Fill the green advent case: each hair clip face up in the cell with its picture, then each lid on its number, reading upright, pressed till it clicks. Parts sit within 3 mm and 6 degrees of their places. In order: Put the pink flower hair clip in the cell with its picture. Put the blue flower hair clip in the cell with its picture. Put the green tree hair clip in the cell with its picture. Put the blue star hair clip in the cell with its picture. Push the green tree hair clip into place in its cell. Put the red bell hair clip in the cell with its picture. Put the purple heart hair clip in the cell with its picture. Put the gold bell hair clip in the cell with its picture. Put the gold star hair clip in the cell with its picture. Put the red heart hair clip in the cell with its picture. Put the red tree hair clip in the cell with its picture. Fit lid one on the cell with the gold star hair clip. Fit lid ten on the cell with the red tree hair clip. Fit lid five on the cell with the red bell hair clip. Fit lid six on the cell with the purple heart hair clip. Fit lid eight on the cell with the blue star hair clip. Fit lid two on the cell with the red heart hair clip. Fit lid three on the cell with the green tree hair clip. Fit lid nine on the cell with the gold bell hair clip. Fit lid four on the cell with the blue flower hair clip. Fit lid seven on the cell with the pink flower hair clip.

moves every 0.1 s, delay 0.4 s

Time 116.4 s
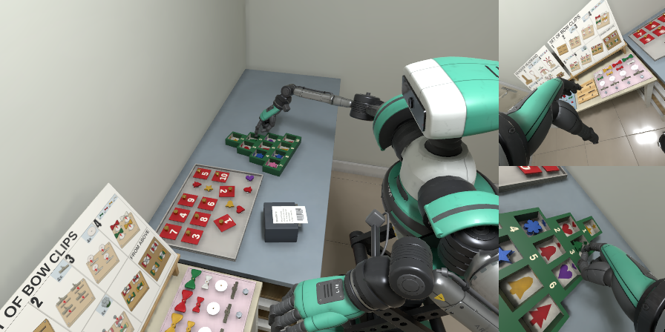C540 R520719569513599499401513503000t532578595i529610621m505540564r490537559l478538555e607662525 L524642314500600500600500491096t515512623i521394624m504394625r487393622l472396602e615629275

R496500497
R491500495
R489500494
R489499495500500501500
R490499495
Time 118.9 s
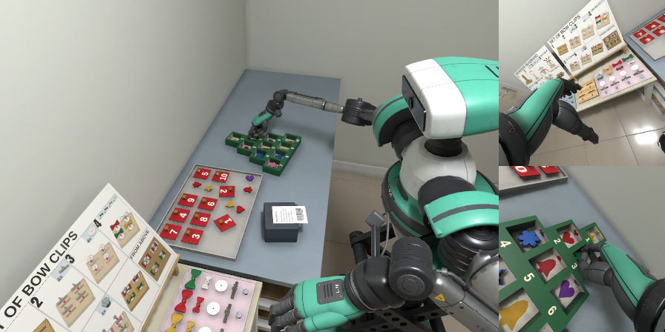C540 R512724566512599499401512503000t532578595i529610621m505540564r490537559l478538555e599666522 L524642314500600500600500491096t515512623i521394624m504394625r487393622l472396602e615629275

R500484500
R500485500
R500489500
R500494500499500500500
hold
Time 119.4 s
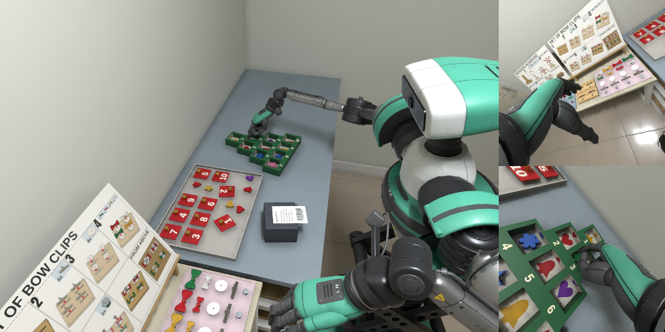C540 R512721565513599499401513503000t532578595i529610621m505540564r490537559l478538555e600665523 L524642314500600500600500491096t515512623i521394624m504394625r487393622l472396602e615629275

hold
hold
R500499499
hold
R500501498501500500500
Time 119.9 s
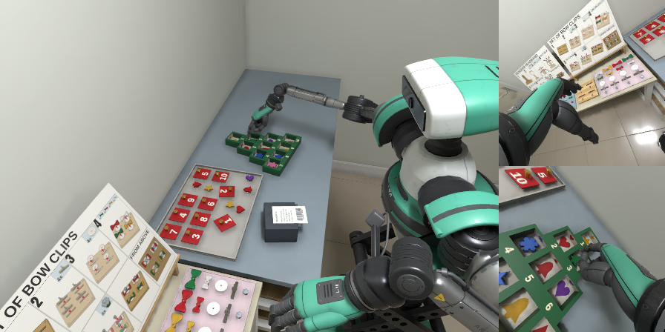C540 R512717566513599498401513503000t532578595i529610621m505540564r490537559l478538555e600663524 L524642314500600500600500491096t515512623i521394624m504394625r487393622l472396602e615629275

R500505498
R500508499
R500511500500500499500
R500512500
R500512500
R500509500
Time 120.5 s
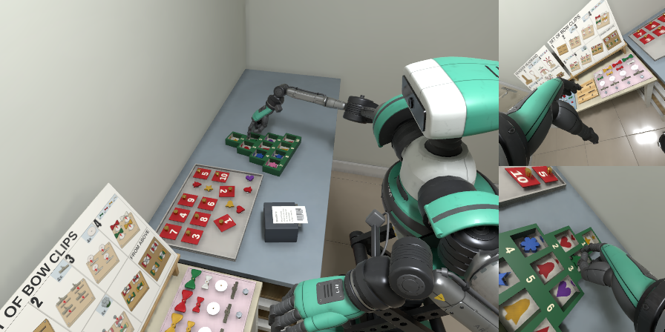C540 R512718565512599499401513504000t532578595i529610621m505540564r490537559l478538555e601664524 L524642314500600500600500491096t515512623i521394624m504394625r487393622l472396602e615629275

R501506500
R501502501
R502501501
R502499502
R502500502
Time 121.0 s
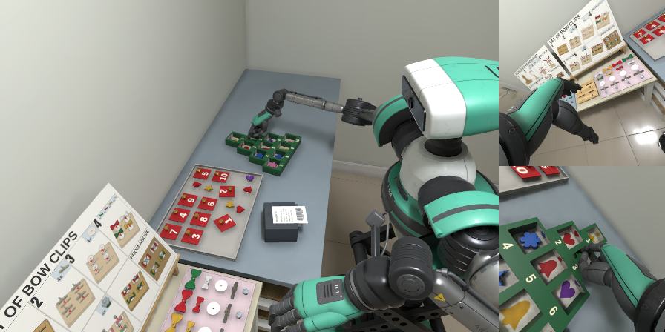C540 R512724565513599499401513504000t532578595i529610621m505540564r490537559l478538555e599666522 L524642314500600500600500491096t515512623i521394624m504394625r487393622l472396602e615629275

R502499503
R503499502
R503499502
R502500502
R502500503
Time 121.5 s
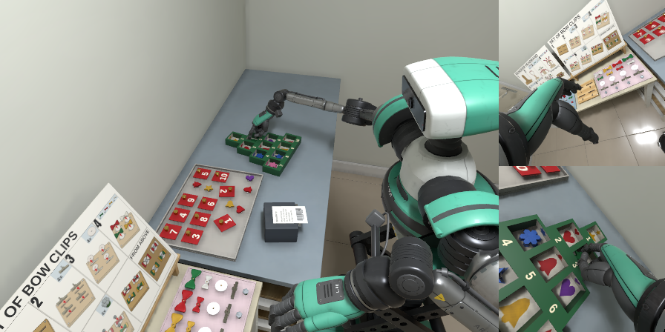C540 R513724566513599499401513503000t532578595i529610621m505540564r490537559l478538555e600666522 L524642314500600500600500491096t515512623i521394624m504394625r487393622l472396602e615629275

R502500502
hold
hold
hold
R500499500
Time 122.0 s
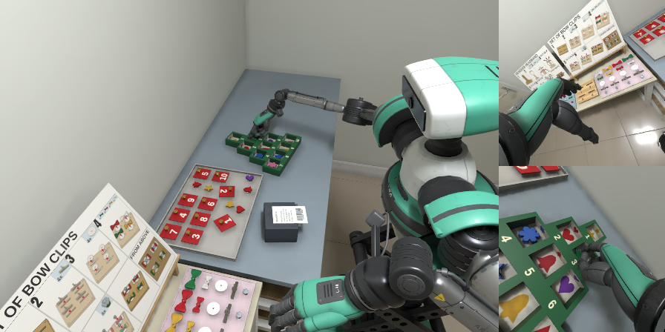C540 R514724567513599499401513504000t532578595i529610621m505540564r490537559l478538555e600666523 L524642314500600500600500491096t515512623i521394624m504394625r487393622l472396602e615629275

R500497500
R500493500
R500488500
R500484500
R500485499e504492505
R500489500
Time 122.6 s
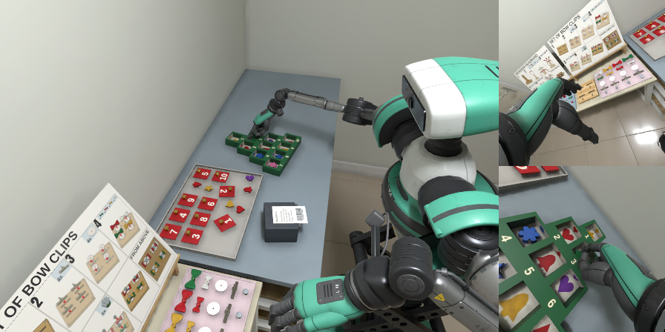C540 R514723567513599499401513504000t532578595i529610621m505540564r490537559l478538555e600666523 L524642314500600500600500491096t515512623i521394624m504394625r487393622l472396602e615629275

R500495500
hold
R500499500
hold
hold
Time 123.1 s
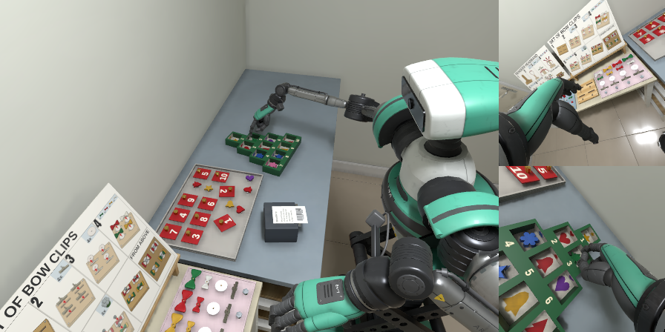C540 R514717567513599499401513503000t532578595i529610621m505540564r490537559l478538555e602663525 L524642314500600500600500491096t515512623i521394624m504394625r487393622l472396602e615630275

hold
R500500502
R500500504
R500502505500500501500
R500504504
R500508503
R500511501
R501513500
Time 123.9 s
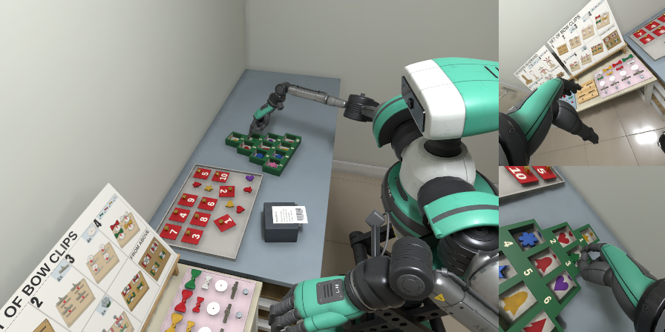C540 R514717568513599499401513504000t532578595i529610621m505540564r490537559l478538555e601662524 L524642314500600500600500491096t515512623i521394624m504394625r487393622l472396602e615630275

R501512500
R500509500
R500506500
R501503501
R501501502
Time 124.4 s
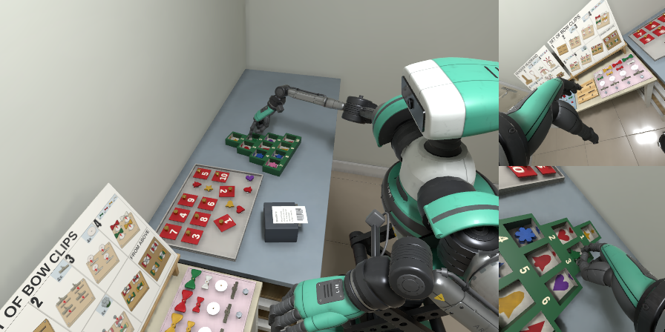C540 R514721569513599499401513503000t532578595i529610621m505540564r490537559l478538555e600664523 L524642314500600500600500491096t515512623i521394624m504394625r487393622l472396602e615630275

R501499503
R502499503
R502500503
R502500503
R502500503
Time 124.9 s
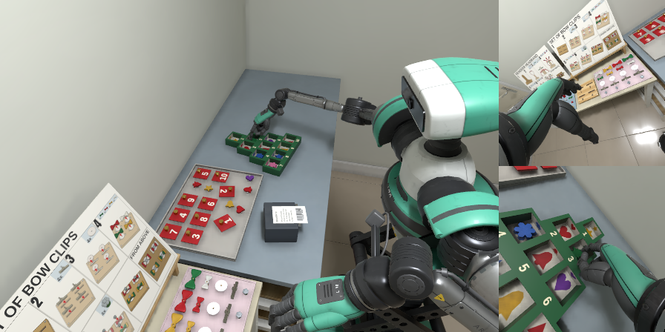C540 R514724570512599499401513504000t532578595i529610621m505540564r490537559l478538555e599665523 L524642314500600500600500491096t515512623i521394624m504394625r487393622l472396602e615630275

R502499504
R502499504
hold
R501500501
hold
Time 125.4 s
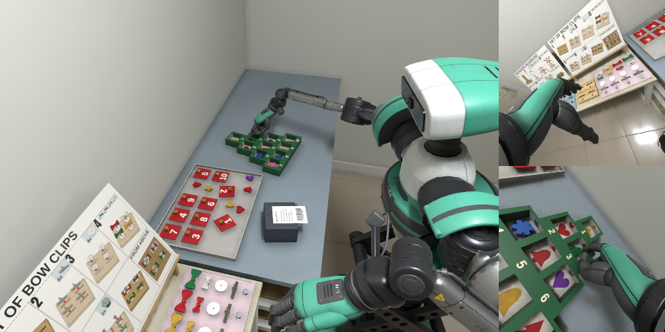C540 R515724571512599499401513504000t532578595i529611621m505540564r490537559l478538555e599665523 L524642314500600500600500491096t515512623i521394624m504394625r487393622l472396602e615630275

hold
R499499499
R499496499
R500493500
R500488501
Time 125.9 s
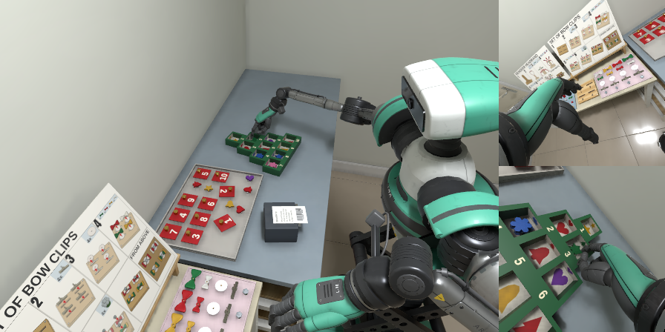C540 R516724572513599499401513504000t532578595i529610621m505540564r490537559l478538555e598665523 L524642314500600500600500491096t515512623i521394624m504394625r487393622l472396602e615630275

R500485500
R500485500
R500489500
R500494500
hold
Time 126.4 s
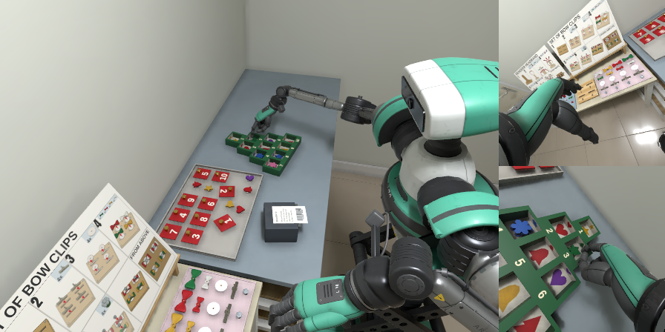C540 R515722572513599499401513504000t532578595i529610621m505540564r490537559l478538555e599664523 L524642314500600500600500491096t515512623i521394624m504394625r487393622l472396602e615630275

hold
hold
R505499499
R509499497
R511500497
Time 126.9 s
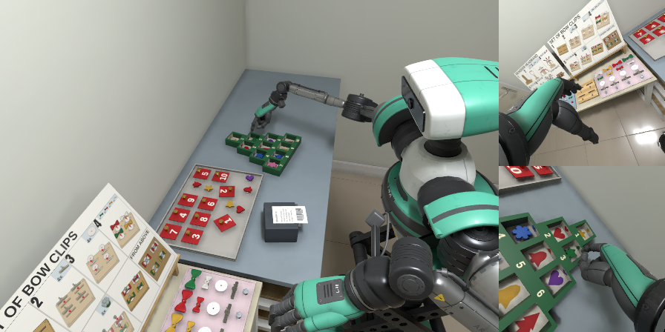C540 R515717572513599499401513504000t532578595i529610621m505540564r490537559l478538555e600662524 L524642314500600500600500491096t515512623i521394624m504394625r487393622l472396602e615630275

R511500497
R512502497
R511503497499500499500
R506507498
R502510499
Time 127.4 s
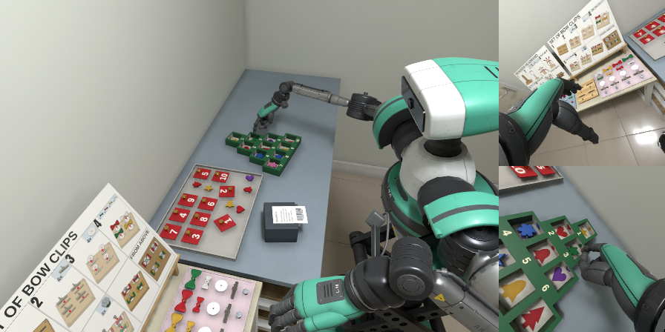C540 R519717571512599499401513504000t532578595i529610621m505540564r490537559l478538555e604662525 L524642314500600500600500491096t515512623i521394624m504394625r487393622l472396602e615630275

R500512500
R500512500
R500509500
R501506500
R499503499
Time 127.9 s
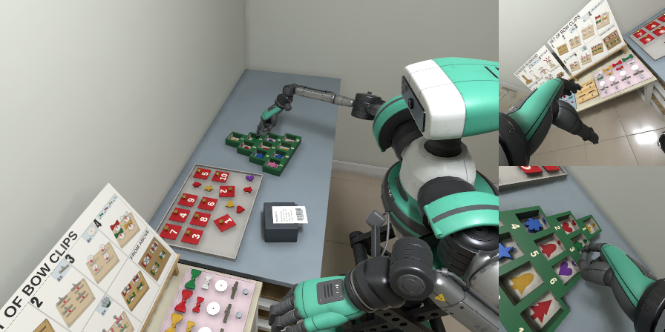C540 R522721570513599498401513503000t532578595i529610621m505540564r490537559l478538555e608661526 L524642314500600500600500491096t515512623i521394624m504394625r487393622l472396602e615630275

R498502499
R497500499
R497499499
R497500499
R497500499
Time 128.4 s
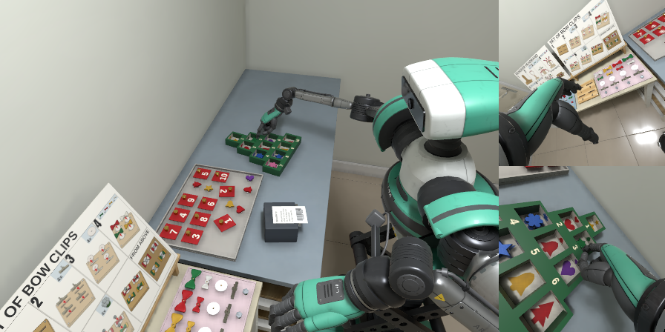C540 R522724570513599498401513503000t532578595i529610621m505540564r490537559l478538555e608663525 L524642314500600500600500491096t515512623i521394624m504394625r487393622l472396602e615630275

R497500499
R496500499
R496500499
R497500499
hold
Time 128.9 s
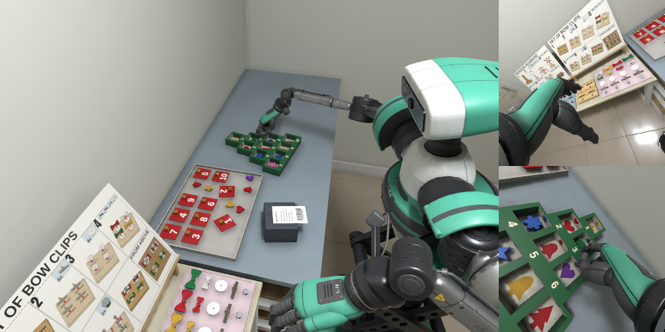C540 R520724569513599498401513503000t532578595i529610622m505540564r490537559l478538555e606664525 L524642314500600500600500491096t515512623i521394624m504394625r487393622l472396602e615630275

Ri501501499
hold
R501499500i501500499
R501497500
R500493500
R500488500
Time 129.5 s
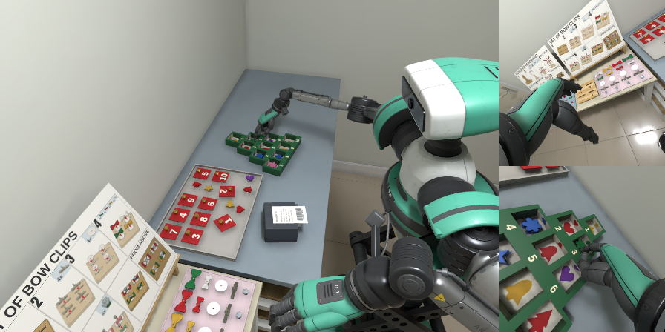C540 R519724569513599498401513503000t532578595i529610621m505540564r490537559l478538555e605664524 L524642314500600500600500491096t515512623i521394624m504394625r487393622l472396602e615630275

R500484500i499500501
R500485500
R500489500
R500494500
hold
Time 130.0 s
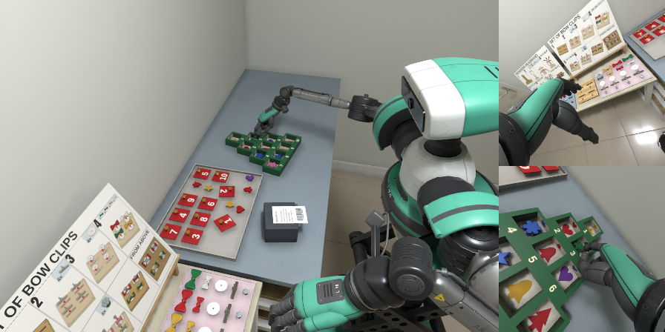C540 R519720569513599498401513503000t532578595i529610621m505540564r490537559l478538555e606663525 L524642314500600500600500491096t515512623i521394624m504394625r487393622l472396602e615630275

hold
R499499502
R497500503
R495502504
R496505504
R497508503501500501500
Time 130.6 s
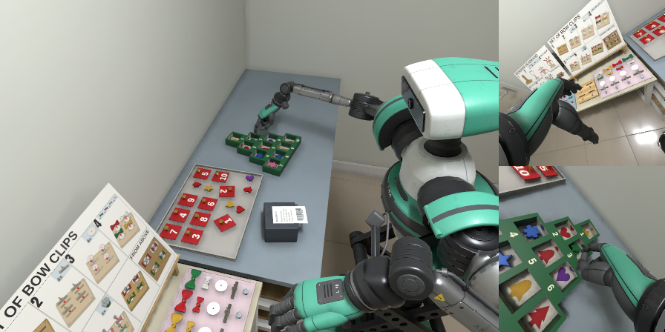C540 R519717569513599498401513503000t532578595i528610622m505540564r490537559l478538555e606661526 L524642314500600500600500491096t515512623i521394624m504394625r487393622l472396602e615630275

R500511501
R501512500
R500511500
R500509500
R500506500
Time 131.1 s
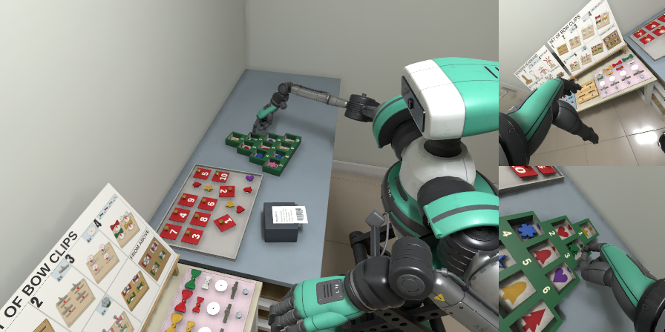C540 R517719571513599499401513503000t532578595i528610622m505540564r490537559l478538555e603663525 L524642314500600500600500491096t515512623i521394624m504394625r487393622l472396602e615630275

R499503500
R498501501
R497500501
R497499501
R497500501
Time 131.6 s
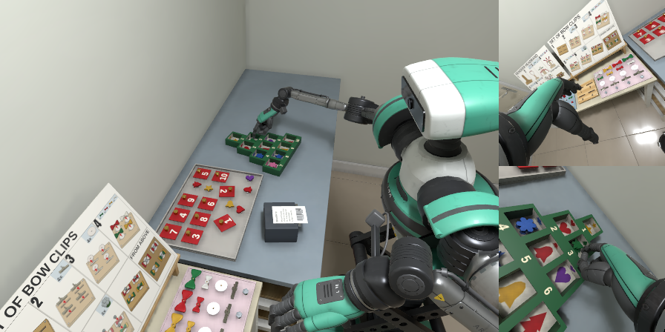C540 R517724571513599499401513504000t532578595i528610622m505540564r490537559l478538555e602665524 L524642314500600500600500491096t515512623i521394624m504394625r487393622l472396602e615630275

R497500502
R497500502
R497499502
hold
hold
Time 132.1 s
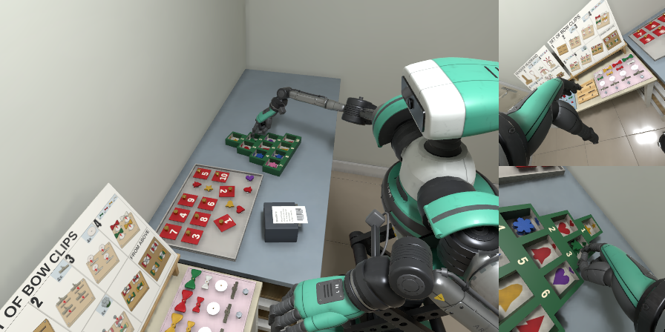C540 R516724572513599499401513504000t532578595i528610622m505540564r490537559l478538555e600665523 L524642314500600500600500491096t515512623i521394624m504394625r487393622l472396602e615630275

hold
R501499499
R501496499
R500493500
R500488501
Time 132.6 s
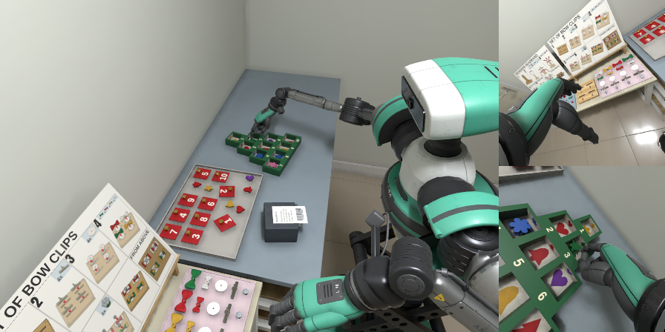C540 R515724572513599499401513504000t532578595i528610622m505540564r490537559l478538555e598665522 L524642314500600500600500491096t515512623i521394624m504394625r487393622l472396602e615630275

R500485500
R500485500
R500489500
R500494500
hold
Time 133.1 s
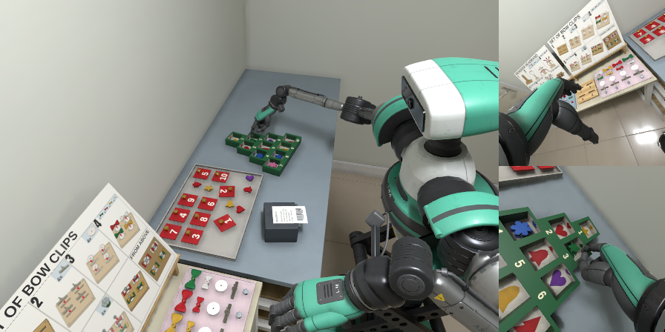C540 R515721572512599499401512504000t532578595i528610622m505540564r490537559l478538555e599664523 L524642314500600500600500491096t515512623i521394624m504394625r487393622l472396602e615630275

hold
hold
R502499496e506496503
R504499491
R505499488
R505499487499500500500
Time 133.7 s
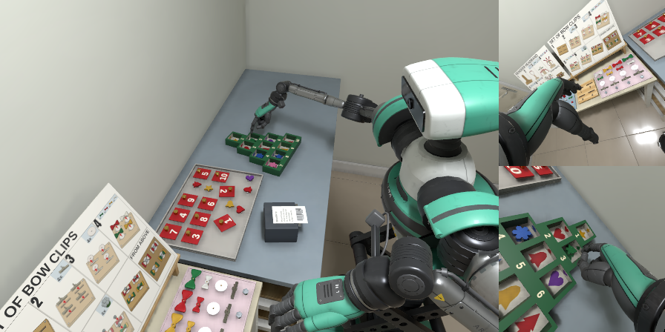C540 R515717572513599499401513504000t532578595i528610622m505540564r490537559l478538555e600663524 L524642314500600500600500491096t515512623i521394624m504394625r487393622l472396602e615630275

R504500487
R504500488
R504502488
R504503489
R503507492
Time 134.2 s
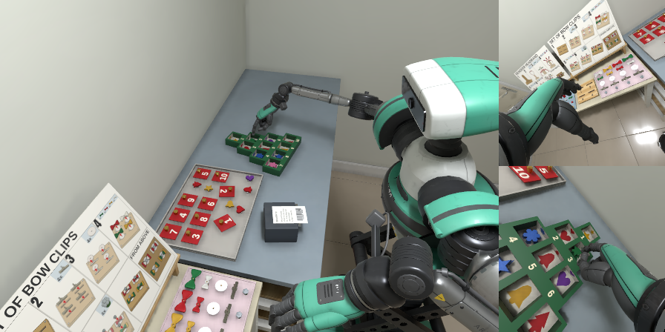C540 R517717566513599499401513503000t532578595i528610622m505540564r490537559l478538555e607661526 L524642314500600500600500491096t515512623i521394624m504394625r487393622l472396602e615630275

R502511496
R500512499
R500512500
R500509500
R501506501
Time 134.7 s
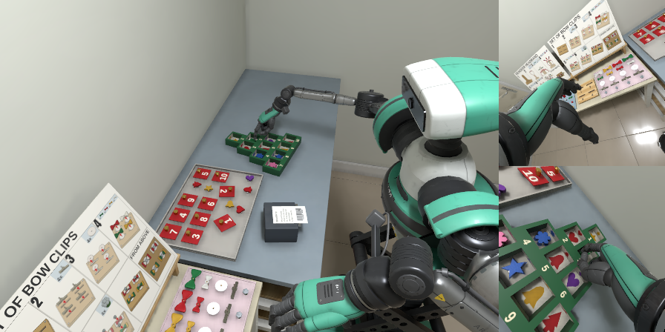C540 R519719561513599498401513503000t532578595i528610622m505540564r490537559l478538555e611660527 L524642314500600500600500491096t515512623i521394624m504394625r487393622l472396602e615630275

R501502502
R501501503
R500500503
R500500503
hold
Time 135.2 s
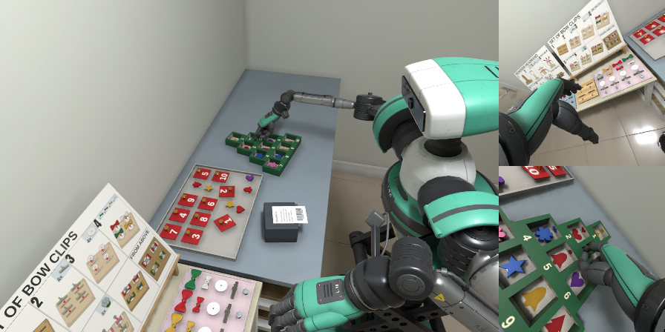C540 R519724562513599498401513503000t532578595i529610622m505540564r490537559l478538555e610662526 L524642314500600500600500491096t515512623i521394624m504394625r487393622l472396602e615630275

hold
hold
hold
R500497499
R500494499
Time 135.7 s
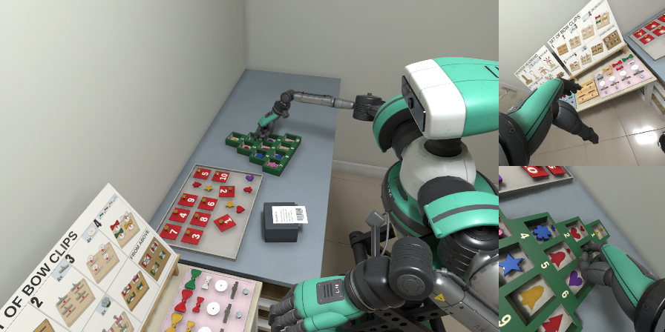C540 R519724563513599498401513503000t532578595i529610622m505540564r490537559l478538555e610663525 L524642314500600500600500491096t515512623i521394624m504394625r487393622l472396602e615630275

R500488500
R500484500
R500484500
R500488500
hold
hold
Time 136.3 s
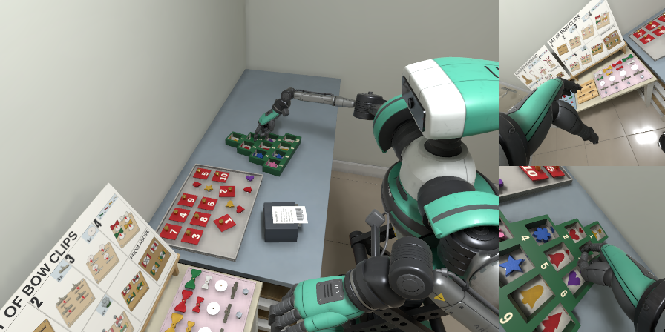C540 R519721563513599498401513503000t532578595i529610622m505540564r490537559l478538555e610662526 L524642314500600500600500491096t515512623i521394624m504394625r487393622l472396602e615630275

R500500500
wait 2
R495500502
R490500504
R487500505
R487500505
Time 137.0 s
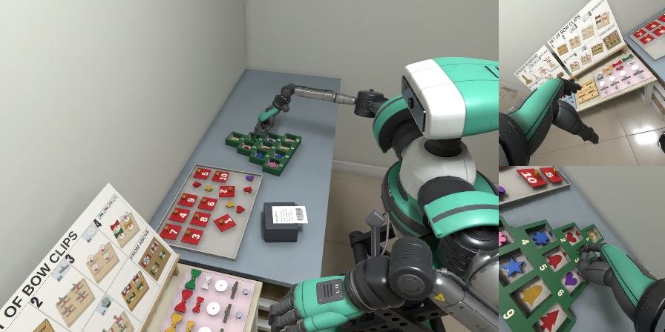C540 R519717563513599498401513503000t532578595i529610622m505540564r490537559l478538555e611659527 L524642314500600500600500491096t515512623i521394624m504394625r487393622l472396602e615630275

R487502505500500499500
R488504505
R492508502
R497511500
R500512500
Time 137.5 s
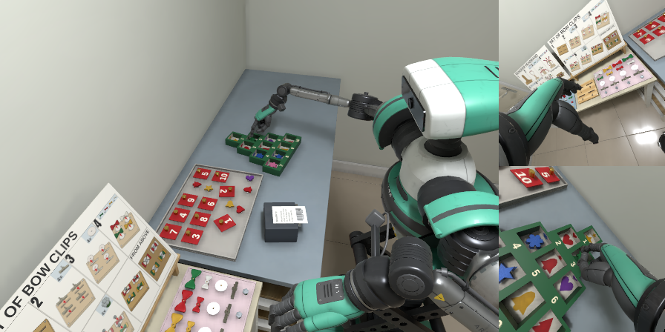C540 R514717565513599498401513503000t532578595i529610622m505540564r490537559l478538555e604662525 L524642314500600500600500491096t515512623i521394624m504394625r487393622l472396602e615630275

R501512500
R500509500
R500507500
R501503500
R503501499
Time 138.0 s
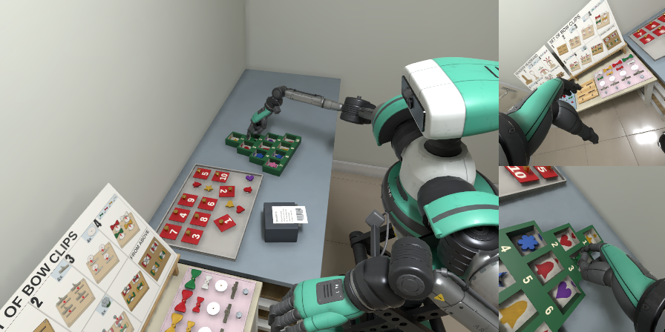C540 R511721566514599498401514503000t532578595i528610622m505540564r490537559l478538555e598665523 L524642314500600500600500491096t515512623i521394624m504394625r487393622l472396602e615630275

R503499499
R503499498
R503499498
R503499499
R504500499
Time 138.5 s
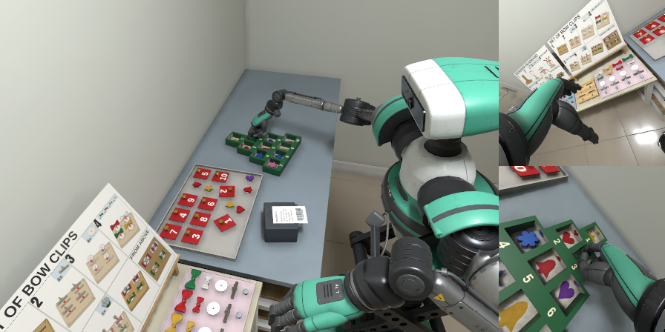C540 R511724566514599498401514503000t532578595i529610622m505540564r490537559l478538555e598666522 L524642314500600500600500491096t515512623i521394624m504394625r487393622l472396602e615630275

R503500498
R503500498
R503499499
R502499499
hold
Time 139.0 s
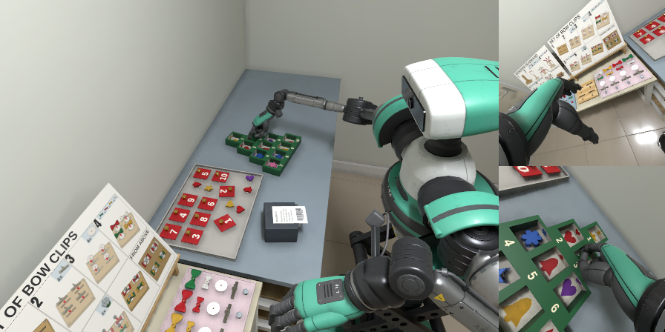C540 R513724565514599498401514503000t532578595i529610622m505540564r490537559l478538555e601665523 L524642314500600500600500491096t515512623i521394624m504394625r487393622l472396602e615630275

hold
R499499501
R499497501
R500494500
R500488500
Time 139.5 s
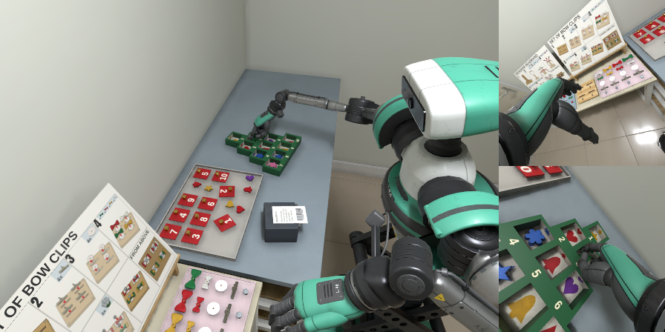C540 R514724564514599498401514503000t532578595i528610622m505540564r490537559l478538555e603665524 L524642314500600500600500491096t515512623i521394624m504394625r487393622l472396602e615630275

R500485500
R500485500
R500489500
R500494500
hold
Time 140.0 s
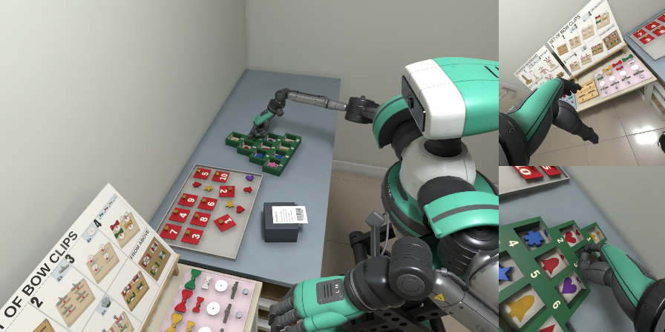C540 R514722564514599498401514503000t532578595i529610622m505540564r490537559l478538555e603664524 L524642314500600500600500491096t515512623i521394624m504394625r487393622l472396602e615630275

hold
R501500504
R502500508
R503500510501500500500
R502499511
